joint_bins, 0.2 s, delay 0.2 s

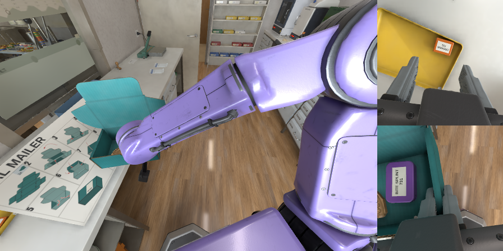R joints 156 3 55 119 -53 -64 123, 432 1 202, 56 -10 -82, -18 -98 0, 13. L joints 124 86 67 68 -31 -134 -62, 411 626 169, -2 -21 -98, -100 8 0, 64. Torso joints 782. Base. Camera 126 -25 598, 65 -22 -73, -32 -95 0

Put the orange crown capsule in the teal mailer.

128 128 128 129 128 128 128 1 128 129 127 129 126 130 126 175 128 128 128 128
